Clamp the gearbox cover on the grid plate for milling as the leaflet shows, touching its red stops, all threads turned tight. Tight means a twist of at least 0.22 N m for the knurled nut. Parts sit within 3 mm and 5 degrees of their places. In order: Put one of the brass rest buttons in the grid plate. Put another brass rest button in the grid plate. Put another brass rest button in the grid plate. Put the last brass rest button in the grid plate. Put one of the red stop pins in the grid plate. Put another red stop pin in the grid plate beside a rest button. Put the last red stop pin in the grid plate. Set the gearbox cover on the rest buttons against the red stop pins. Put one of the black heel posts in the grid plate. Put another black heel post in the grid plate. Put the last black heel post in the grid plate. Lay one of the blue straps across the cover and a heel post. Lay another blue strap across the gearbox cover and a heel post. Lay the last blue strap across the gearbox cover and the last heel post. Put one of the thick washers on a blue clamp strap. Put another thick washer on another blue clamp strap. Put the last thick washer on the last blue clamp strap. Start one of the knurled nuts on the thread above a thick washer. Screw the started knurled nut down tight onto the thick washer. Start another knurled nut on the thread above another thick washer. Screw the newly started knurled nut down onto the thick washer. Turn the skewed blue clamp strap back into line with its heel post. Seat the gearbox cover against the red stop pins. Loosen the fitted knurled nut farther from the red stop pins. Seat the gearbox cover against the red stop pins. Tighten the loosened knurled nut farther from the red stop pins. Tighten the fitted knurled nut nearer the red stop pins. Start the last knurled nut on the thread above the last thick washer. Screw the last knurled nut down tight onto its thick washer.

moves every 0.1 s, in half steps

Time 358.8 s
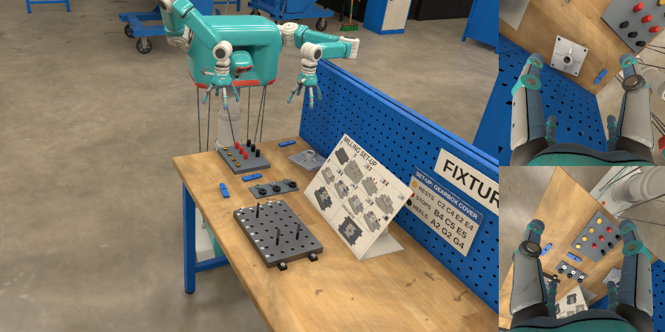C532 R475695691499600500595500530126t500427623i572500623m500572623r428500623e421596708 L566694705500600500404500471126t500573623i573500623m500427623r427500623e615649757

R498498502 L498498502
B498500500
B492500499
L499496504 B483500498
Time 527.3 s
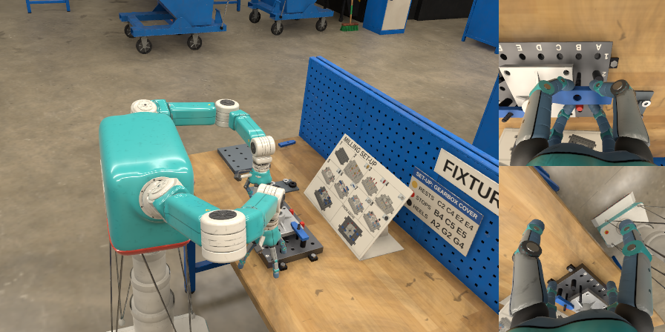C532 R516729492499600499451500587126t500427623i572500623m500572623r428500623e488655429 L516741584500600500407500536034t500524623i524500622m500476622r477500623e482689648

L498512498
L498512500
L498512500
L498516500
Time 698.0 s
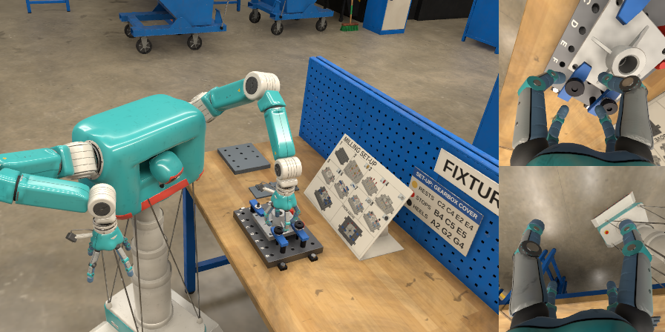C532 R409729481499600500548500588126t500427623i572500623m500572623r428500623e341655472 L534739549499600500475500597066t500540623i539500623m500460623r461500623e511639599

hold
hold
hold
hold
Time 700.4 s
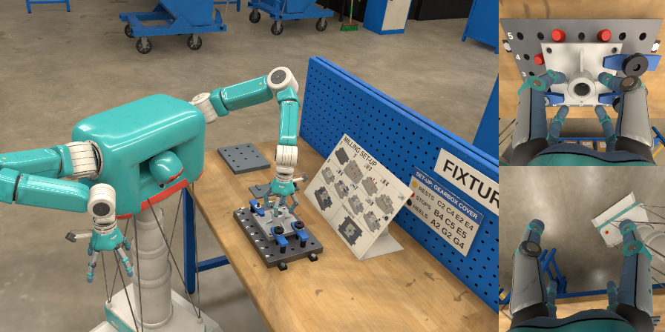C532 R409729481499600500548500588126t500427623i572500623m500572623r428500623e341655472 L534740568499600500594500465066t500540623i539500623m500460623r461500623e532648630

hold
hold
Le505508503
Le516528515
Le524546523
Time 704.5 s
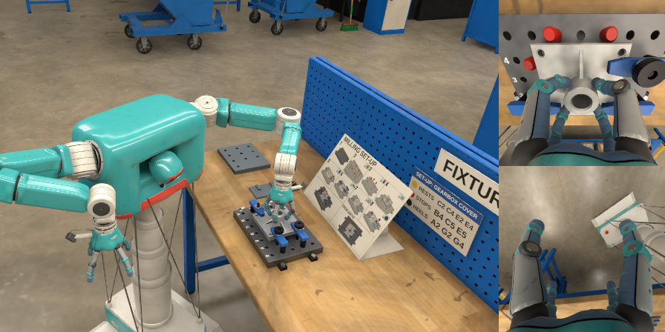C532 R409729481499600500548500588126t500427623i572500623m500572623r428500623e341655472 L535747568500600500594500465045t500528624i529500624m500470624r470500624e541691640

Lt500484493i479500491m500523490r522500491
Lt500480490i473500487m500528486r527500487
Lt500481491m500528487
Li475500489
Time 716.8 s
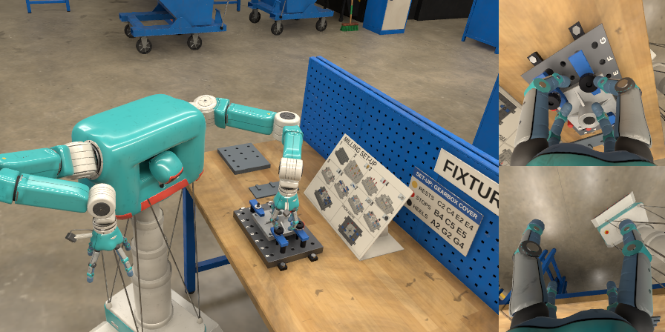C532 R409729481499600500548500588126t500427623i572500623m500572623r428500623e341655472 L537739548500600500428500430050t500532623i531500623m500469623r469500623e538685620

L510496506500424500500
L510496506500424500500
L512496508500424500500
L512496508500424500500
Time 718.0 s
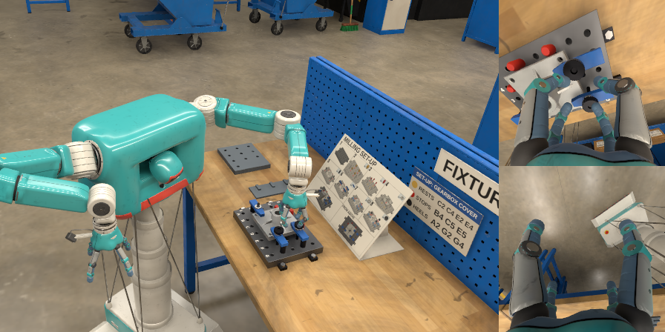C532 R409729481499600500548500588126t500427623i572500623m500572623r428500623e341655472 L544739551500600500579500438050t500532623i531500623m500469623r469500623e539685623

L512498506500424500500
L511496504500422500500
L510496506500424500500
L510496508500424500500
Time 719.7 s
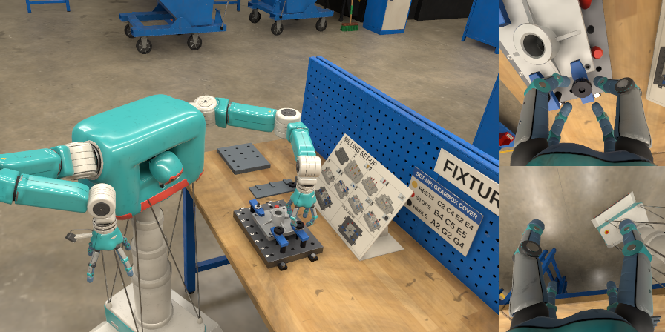C532 R409729481499600500548500588126t500427623i572500623m500572623r428500623e341655472 L551740554499600500560501580049t500531623i531500623m500469623r469500623e540685626

L498514500500480500500t500497500i497500500m500502500r503500500
L498518500500474500500t500495498i493500498m500506498r507500498
L500518500500474500500t500500501i501500501m500500501r499500501
L500514500500484500500
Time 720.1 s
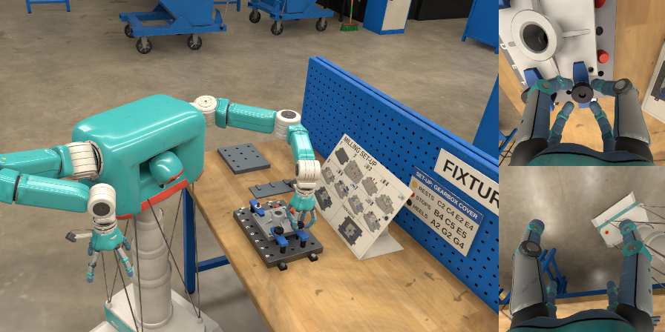C532 R409729481499600500548500588126t500427623i572500623m500572623r428500623e341655472 L551744554499600500546501589039t500526622i526500622m500474622r475500622e540687625

L498508500t500502501r497500501
L498502500i501500500
hold
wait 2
Lt500495500i495500500m500505500r505500500
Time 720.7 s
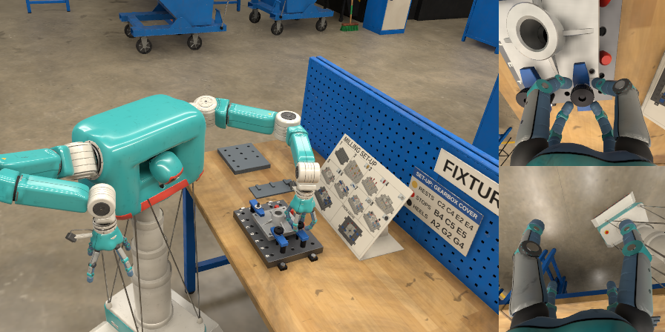C532 R409729481499600500548500588126t500427623i572500623m500572623r428500623e341655472 L551746554499600500543501590043t500528623i528500623m500472623r472500623e539688625

hold
Lt500495500m500505500
Lt500495500i495500500m500505500r505500500
Lt500499500i495500500m500505500r505500500
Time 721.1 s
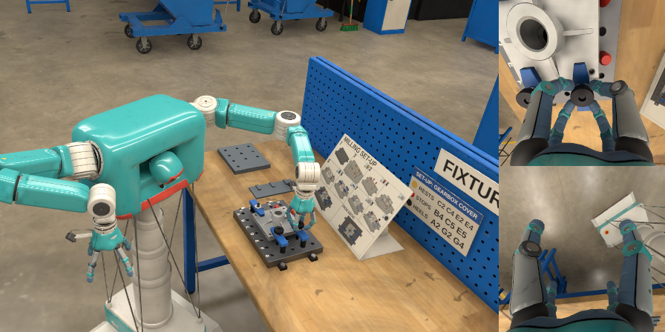C532 R409729481499600500548500588126t500427623i572500623m500572623r428500623e341655472 L551746554499600500544501590032t500523624i523500623m500477623r477500623e539688625

Li495500500m500505500r505500500
L498498500t500497499i498500499m500502499r501500499
Lt500488495i486500494m500513494r514500494
Lt500479490i475500486m500525486r525500486
Lt500475486i468500479m500532479r533500479
L498496500500524500500
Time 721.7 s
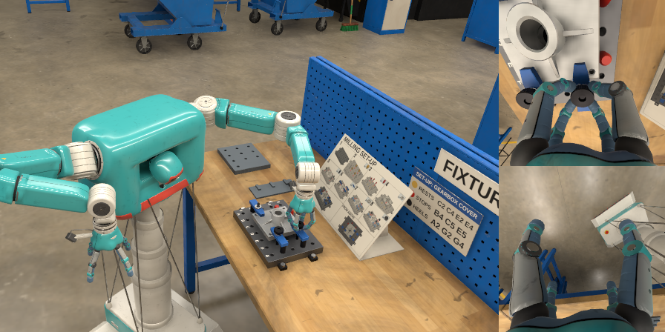C532 R409729481499600500548500588126t500427623i572500623m500572623r428500623e341655472 L551746554499600500543500590028t500521623i520500623m500480623r479500623e539688625

L498496500500566500500r531500480
L498496500500596498500
L498496500500606498500
L498496500500608500500
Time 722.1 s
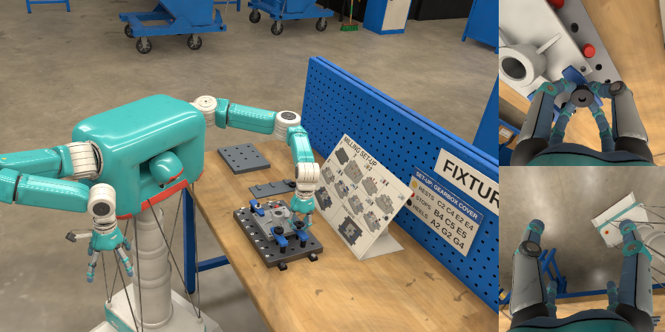C532 R409729481499600500548500588126t500427623i572500623m500572623r428500623e341655472 L551746554500600500587500549027t500521623i520500622m500480623r480500622e539688625

L500496500500606500500
L500496500498606500500
L500496500498608500500
L500496500498608500500
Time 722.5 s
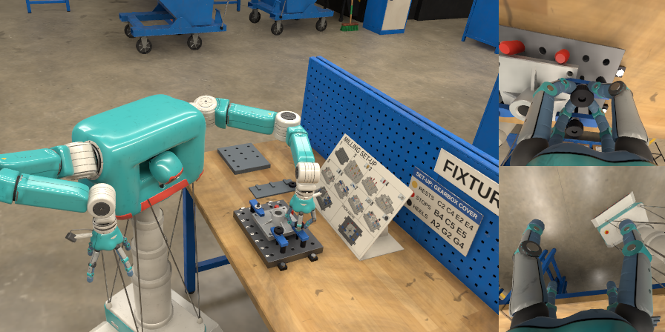C532 R409729481499600500548500588126t500427623i572500623m500572623r428500623e341655472 L551746554499600500596501472027t500521623i520500622m500480623r480500622e539688625

L498496500500608498500
L498494500500606498500
L500494498498606500500
L500496498498606500500
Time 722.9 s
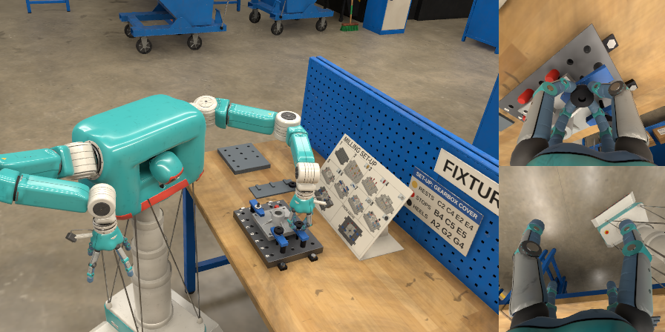C532 R409729481499600500548500588126t500427623i572500623m500572623r428500623e341655472 L551746554500600500556501417027t500521623i520500622m500480623r480500622e539688625

L498494498498608498500
L498494498500608498500
L498494498500608500500
L498494498498608500500
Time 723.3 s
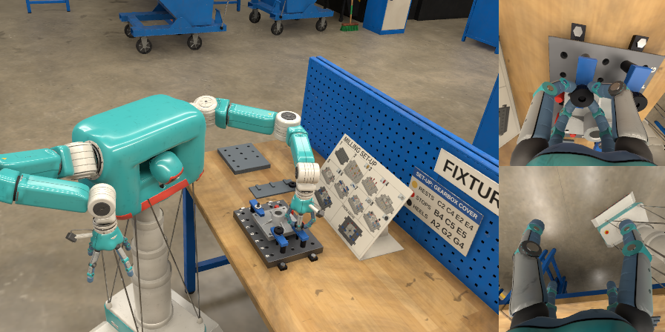C532 R409729481499600500548500588126t500427623i572500623m500572623r428500623e341655472 L552746554500600501470500405027t500521623i520500622m500480623r480500622e539688625

L498494498498606500500
L498494498498606500500
L498494498500608500500
L498494498500608500500
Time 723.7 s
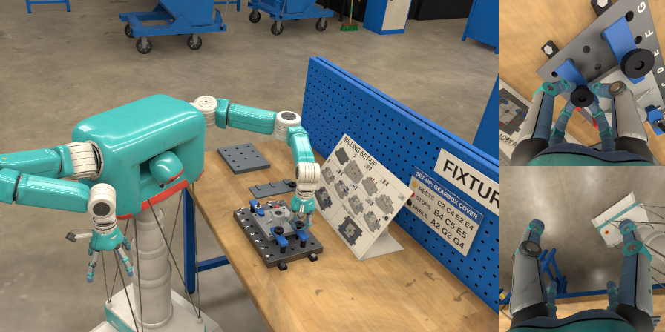C532 R409729481499600500548500588126t500427623i572500623m500572623r428500623e341655472 L552746554500600500411500454027t500521623i520500622m500480623r480500622e539688625

L498494498498608500500
L498494500498608500500
L496494501498606500500
L498494500500606500500
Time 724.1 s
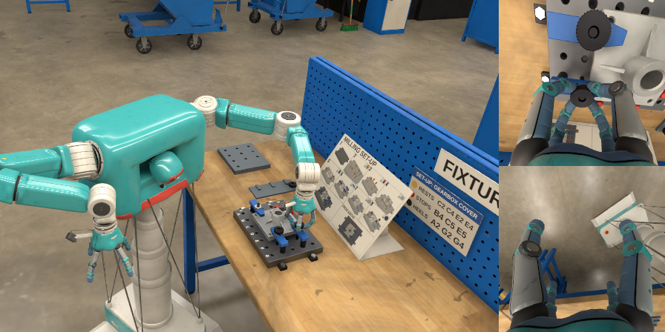C532 R409729481499600500548500588126t500427623i572500623m500572623r428500623e341655472 L552746554499600500405500532027t500521623i520500622m500480623r480500622e540688625

L498494500500606500500
L496494501500608498500
L498494500498608500500
L498494500500584500500
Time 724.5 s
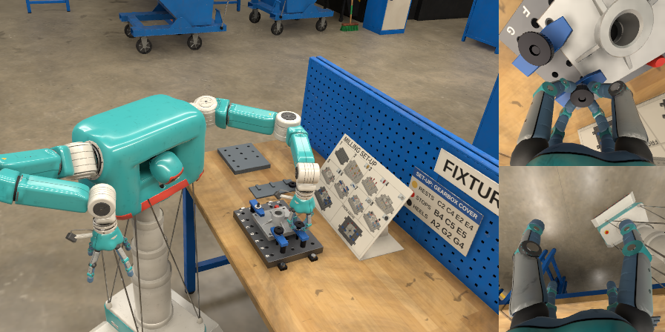C532 R409729481499600500548500588126t500427623i572500623m500572623r428500623e341655472 L552746554499600500456500590027t500521623i520500622m500480623r480500622e539688625

L498494500500542500500
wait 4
L498492500
hold
hold
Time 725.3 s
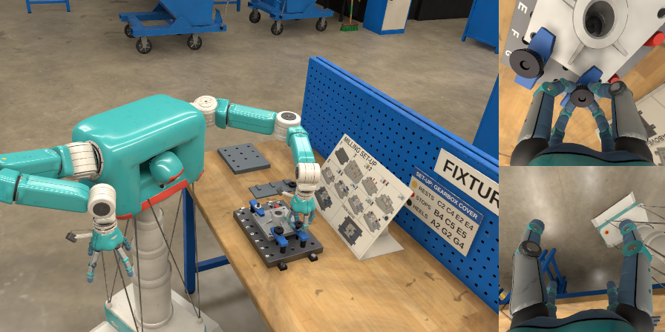C532 R409729481499600500548500588126t500427623i572500623m500572623r428500623e341655472 L552746554499600500473500596027t500521623i520500622m500480623r480500622e539688625

L498492500500504500500t500488495i483500492m500517492r517500492
L498492500500506500500t500499500i499500500m500501500r501500500
L498492500500508500500t500501500i501500500m500499500r499500500
L498494500500508500500t500502500i502500500m500497500r498500500
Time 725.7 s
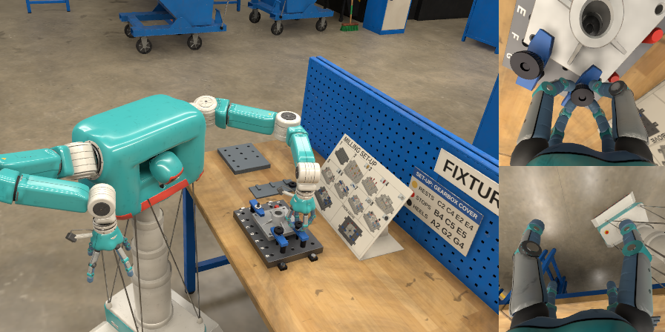C532 R409729481499600500548500588126t500427623i572500623m500572623r428500623e341655472 L552746554499600500477500597032t500523624i522500623m500478623r477500623e539688625

L498496502500506500500t500503499i503500499m500497499r497500499
L498496502500498500500t500503499i503500499m500497499r497500499
L498498502500458500500
L498498502500416500500i502500500m500497500r498500500
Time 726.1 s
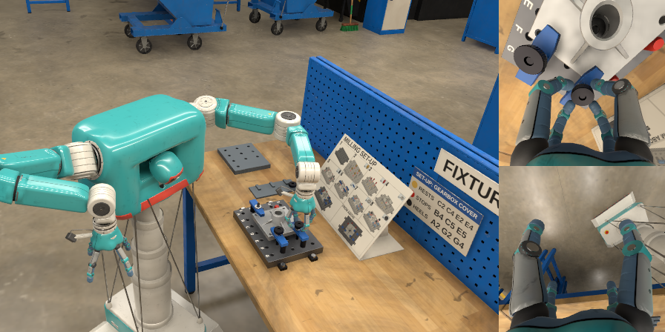C532 R409729481499600500548500588126t500427623i572500623m500572623r428500623e341655472 L551745554499600500459500591037t500526623i525500622m500476622r475500622e539688625

L498500502500396500500i502500501m500497501
L500498502502392500500r499500501
L500498500502390500500
L498498500500390500500i501500500e500494500
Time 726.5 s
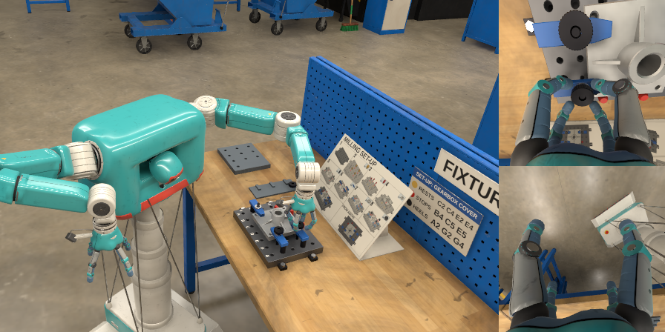C532 R409729481499600500548500588126t500427623i572500623m500572623r428500623e341655472 L552746554500600500406500534040t500527623i527500623m500473623r473500623e539688625

L498498500500390500500r499500500
L498496502500390500500
L498498500500390500500
L500496500500392500500
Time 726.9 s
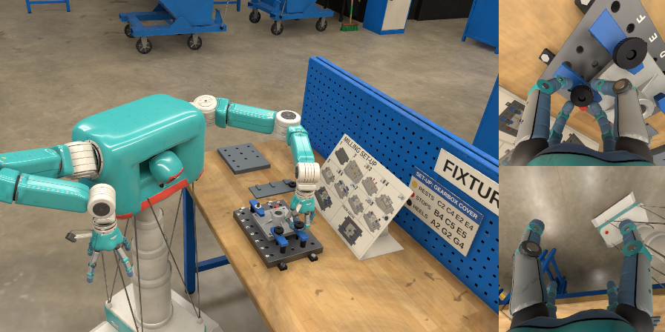C532 R409729481499600500548500588126t500427623i572500623m500572623r428500623e341655472 L551746554500600500411500454040t500527623i527500623m500473623r473500623e539687625

L500496500500390500500
L498496502500392500500
L498498502500390500500
L498498502500398500500
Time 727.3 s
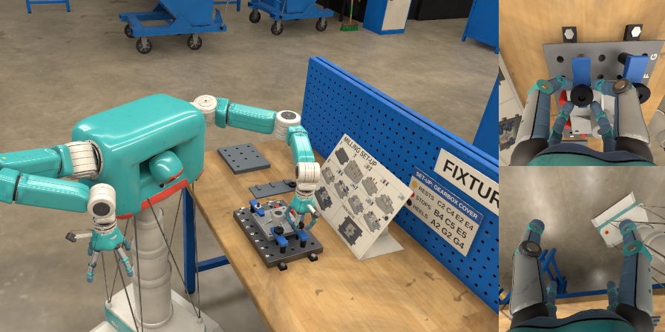C532 R409729481499600500548500588126t500427623i572500623m500572623r428500623e341655472 L552745554500600500462500407040t500527623i527500623m500473623r472500623e539687625

L498498500500436500500
L498496500500476500500
hold
hold
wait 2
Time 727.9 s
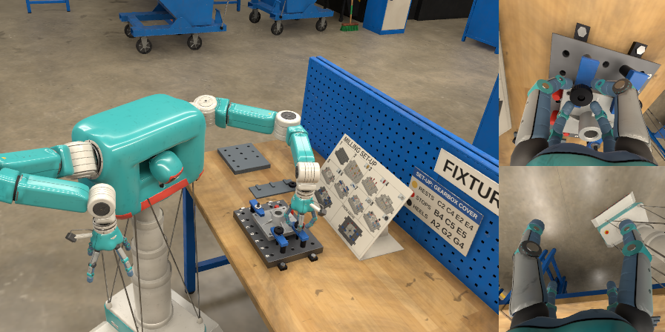C532 R409729481499600500548500588126t500427623i572500623m500572623r428500623e341655472 L551745554500600500490500400040t500527623i527500623m500473623r472500623e539687625

L500500502
hold
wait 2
Lt500497500i496500500m500504500r504500500
Lt500496500i495500500m500505500r505500500
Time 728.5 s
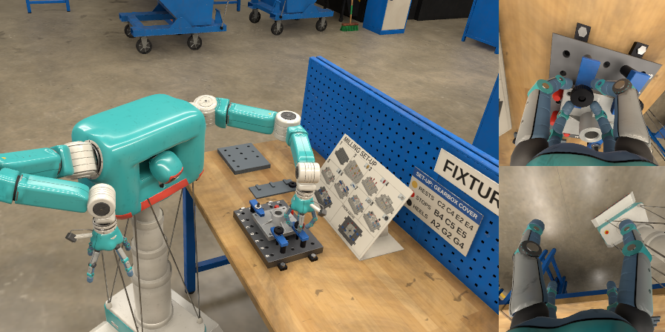C532 R409729481499600500548500588126t500427623i572500623m500572623r428500623e341655472 L552746554500600500490500401039t500526623i527500623m500474623r473500623e539687625

Lm500505500r505500500
Lt500496501i495500500m500505500r505500500
Lt500496501i495500500m500505500r505500500
Lt500496500i495500500m500501500r505500500
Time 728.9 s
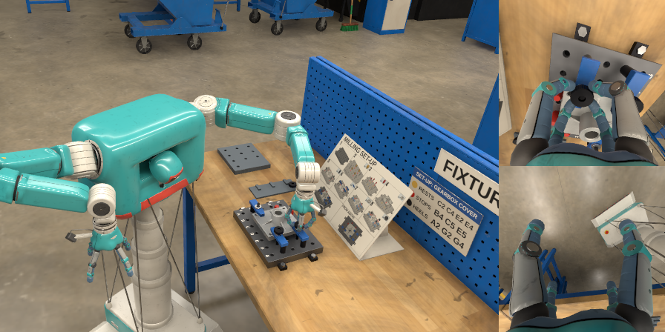C532 R409729481499600500548500588126t500427623i572500623m500572623r428500623e341655472 L552746554500600500490500401031t500522624i522500623m500478624r478500624e539687625

Lt500496498i493500497m500508497r507500497
Lt500487493i481500490m500521489r520500490
Lt500479488i471500481m500531480r530500481
Lt500477486i469500479m500533478r532500478
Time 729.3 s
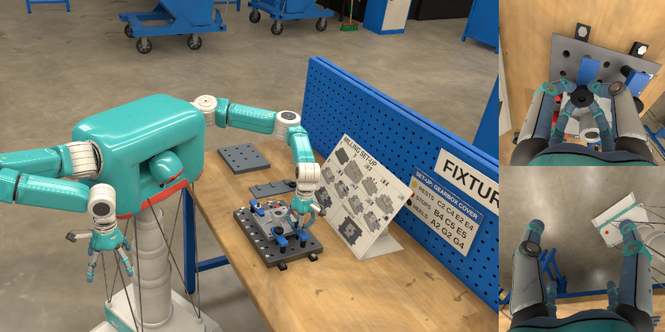C532 R409729481499600500548500588126t500427623i572500623m500572623r428500623e341655472 L552746554500600500490500401027t500520623i520500622m500480623r479500623e539688625

L498496500500506500500t500478487m500532479r532500479
L498496500500542500500i470500481r531500480
L498496500500578500500t500479488
L498496500500596500500
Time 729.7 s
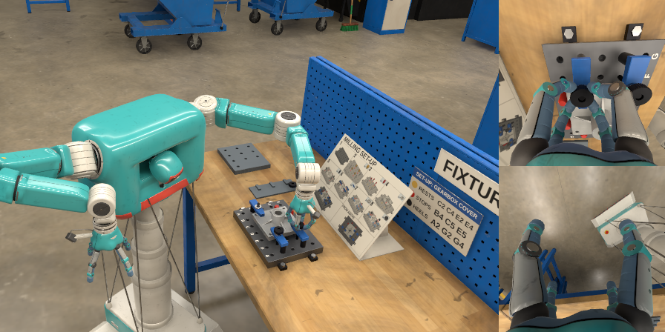C532 R409729481499600500548500588126t500427623i572500623m500572623r428500623e341655472 L552746554499600500454500411027t500520622i520500622m500480623r480500623e539688625

L498496500498600498500
L498496500498600500500
L500496500500600500500
L500496500500600500500
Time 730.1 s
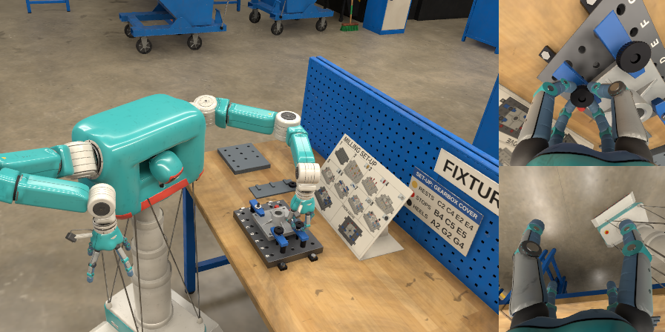C532 R409729481499600500548500588126t500427623i572500623m500572623r428500623e341655472 L551746554499600500406500466027t500520622i520500622m500480623r480500623e539688625

L498496500498600498500
L500496502498600500500
L500496500500594500500
L500496500500560498500
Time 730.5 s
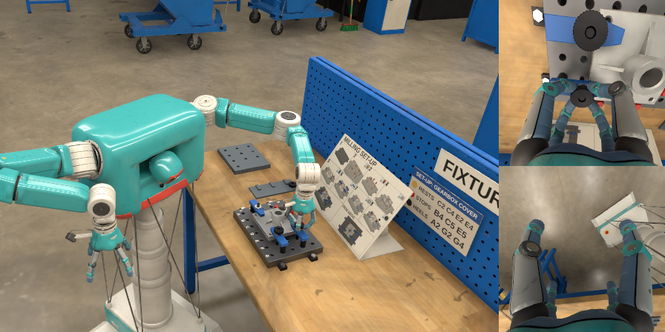C532 R409729481499600500548500588126t500427623i572500623m500572623r428500623e341655472 L551746554499600500405499531027t500520622i520500622m500480623r480500623e539688625

L500496500500526498500
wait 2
L500494500t500483491i476500486m500525486r525500486
L500492500t500494498i491500497m500509497r509500497
Lt500501500i501500500m500499500r499500500
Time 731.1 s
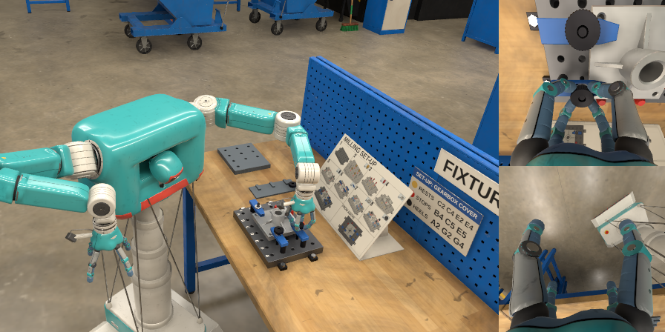C532 R409729481499600500548500588126t500427623i572500623m500572623r428500623e341655472 L552746554500600500406500535028t500521623i520500623m500480623r479500623e539687625

Lt500502500i502500500m500498500r498500500
Lt500503499i503500499m500497499r498500499
L498496502t500503499i504500499m500496499r497500499
L498494502t500511500i511500500m500488500r489500500
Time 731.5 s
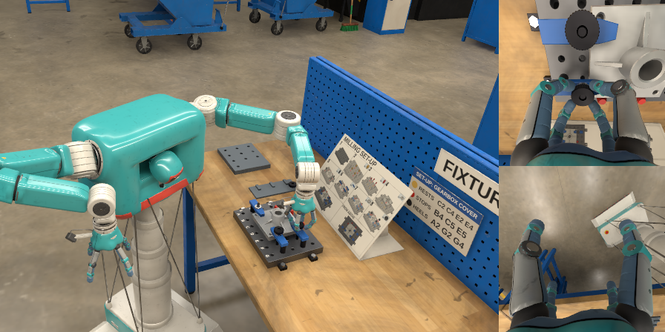C532 R409729481499600500548500588126t500427623i572500623m500572623r428500623e341655472 L552745554500600500407500536034t500524622i523500622m500477622r476500623e539687625

L498490502i511500501
L499476504
L498460511t500503500r496500500
L500454537500496500500r499500500
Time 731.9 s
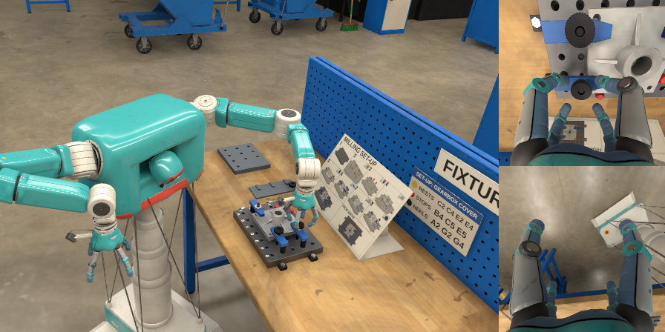C532 R409729481499600500548500588126t500427623i572500623m500572623r428500623e341655472 L552741555500600500407500537055t500534623i533500623m500466623r466500623e540685626

L502458569500492502500
L503474604500486502500
L504488624500480500500
L504494633500476500500
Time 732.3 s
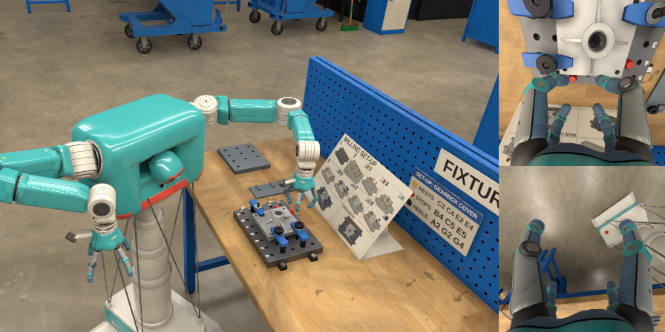C532 R409729481499600500548500588126t500427623i572500623m500572623r428500623e341655472 L552735575500600500404500527055t500534623i534500623m500466623r466500623e541681646

L504496633500478500500
L504500633500478502500
L504504633500478502500e458470614
L503512631500476500500e449468608
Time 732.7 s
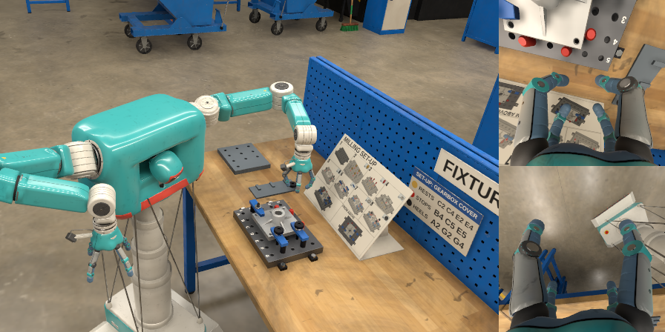C532 R409729481499600500548500588126t500427623i572500623m500572623r428500623e341655472 L553736600500600499401500512055t500534623i534500623m500466623r466500623e535675673

L503520629500476500500e442468597
L504530626502478502500e440468586
L503540622502478502500
L504554608500478500500
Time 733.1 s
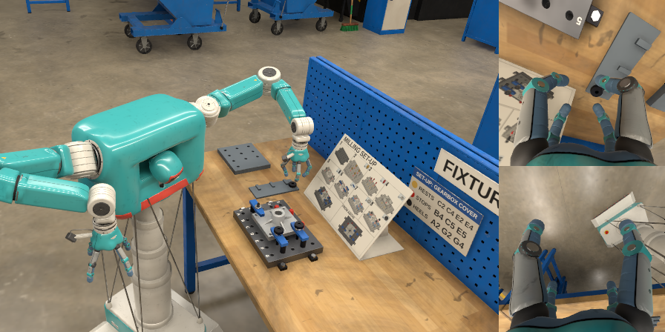C532 R409729481499600500548500588126t500427623i572500623m500572623r428500623e341655472 L554743631499600500400499493055t500534623i534500623m500466623r466500623e522669692

L502564590500482500500
L501558557500488500500
L500546529500494500500
L500524510
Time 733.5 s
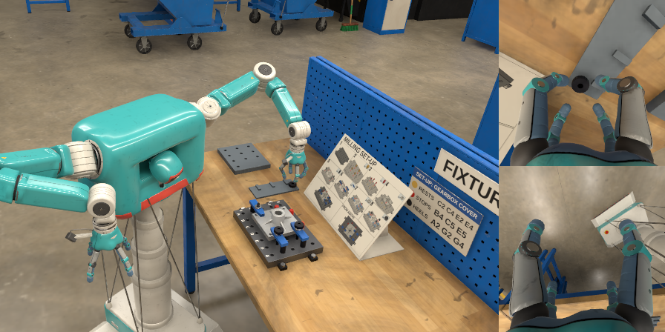C532 R409729481499600500548500588126t500427623i572500623m500572623r428500623e341655472 L554755644499600500401499483055t500534623i534500623m500466623r466500623e518668697

hold
hold
L504508499502498500500t500496500i496500500m500504500r504500500
L506518499502498498500i495500500m500505500r505500500
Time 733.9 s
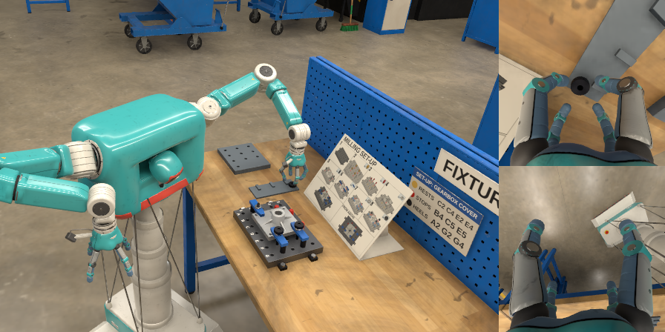C532 R409729481499600500548500588126t500427623i572500623m500572623r428500623e341655472 L555758644500600500402500482053t500533623i532500623m500467623r467500623e518669696

L506526499t500496500i495500500r505500500
L502530500i499500500m500502500r502500500
L500526500t500495499i492500498m500508498r508500498
L500516500t500498500i498500500m500502500r502500500
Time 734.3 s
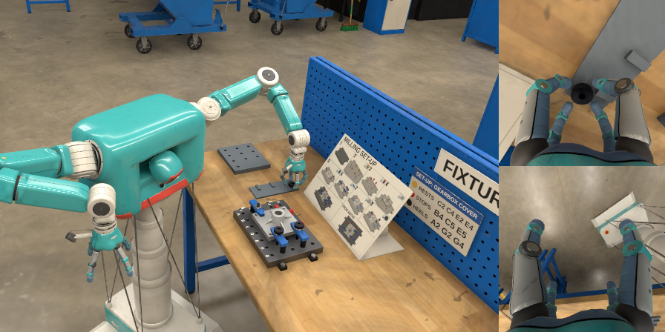C532 R409729481499600500548500588126t500427623i572500623m500572623r428500623e341655472 L555764644500600500402500482043t500528623i527500623m500472622r473500623e521672695

L500506502t500496499i492500498m500507498r507500498
Lt500500501i502500501m500499501r498500501
L498498500
Lr497500501
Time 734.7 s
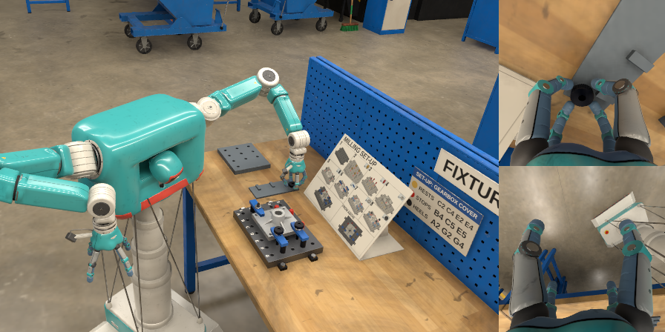C532 R409729481499600500548500588126t500427623i572500623m500572623r428500623e341655472 L555764644500600500402500482041t500527623i527500623m500473623r473500623e521673695

Lt500497500i497500500m500503500r503500500
Lt500495500i495500500m500504500r505500500
Lt500495500m500505500
Lt500495500i495500500m500504500r505500500
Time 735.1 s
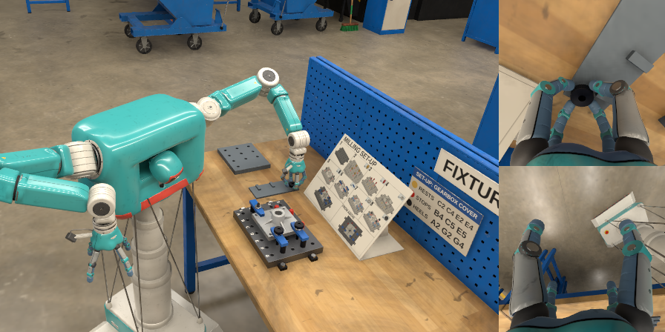C532 R409729481499600500548500588126t500427623i572500623m500572623r428500623e341655472 L555764644500600500402500482033t500523623i523500623m500477623r477500623e521673695

Lt500495500i495500500m500504500r505500500
Lt500499500i499500500m500505500r505500500
Lt500497499i496500499m500503499r504500499
Lt500491496i488500495m500511495r511500495
Lt500486493i481500490m500517491r518500490
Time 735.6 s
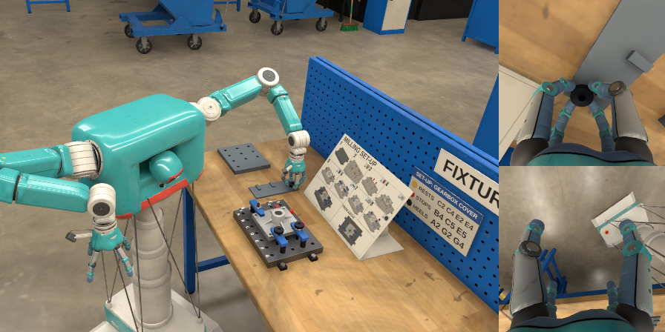C532 R409729481499600500548500588126t500427623i572500623m500572623r428500623e341655472 L555764644500600500402500482029t500521623i521500623m500479623r479500623e521673695

Lt500485492i479500489m500519490r520500489
Lt500486493i480500490r519500490
hold
hold
L498478500
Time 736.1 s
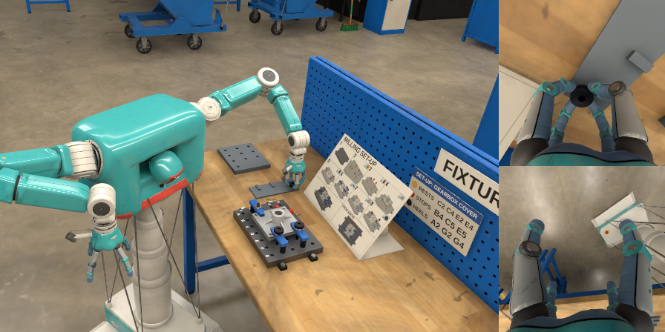C532 R409729481499600500548500588126t500427623i572500623m500572623r428500623e341655472 L555764644500600500402500482028t500521623i521500623m500480622r480500623e521673695

L497454497
L487428480500494500500
L474414459500486500500
L459414436500476500500
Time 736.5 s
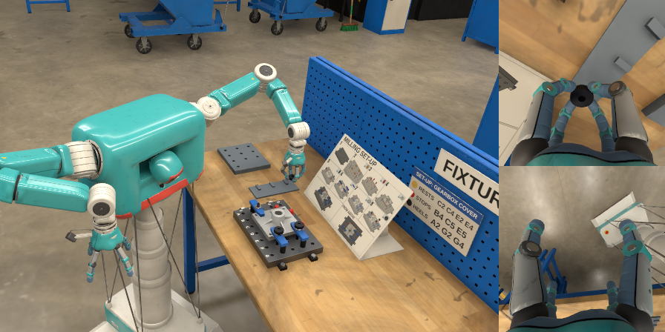C532 R409729481499600500548500588126t500427623i572500623m500572623r428500623e341655472 L553751640501600500403501477028t500521623i521500623m500480622r480500623e518668696

L448424416500470500500
L438438401500468502500
L435450396500468502500e549518444
L432462392498468500500e553516428
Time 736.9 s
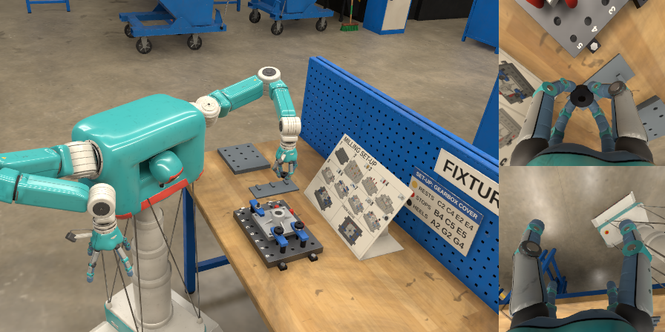C532 R409729481499600500548500588126t500427623i572500623m500572623r428500623e341655472 L540738620500600501410500456028t500521623i521500623m500480622r480500623e525670688

L430472391498468500500
L429480389500466500500
L430488391500466500500
L436500398500470500500
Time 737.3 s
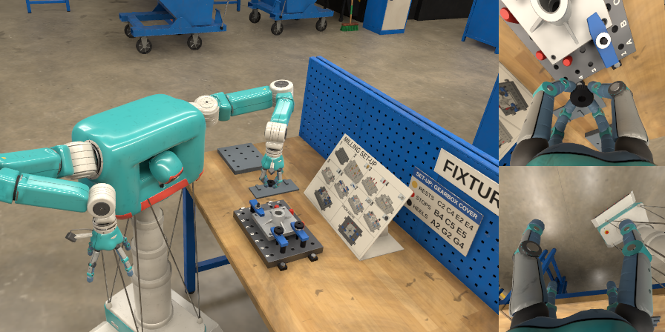C532 R409729481499600500548500588126t500427623i572500623m500572623r428500623e341655472 L527734599501600501421501438028t500521623i521500623m500480622r480500623e537675666

L443512411498474500500
L460524441498482500500
L479528472
L492518492500496500500
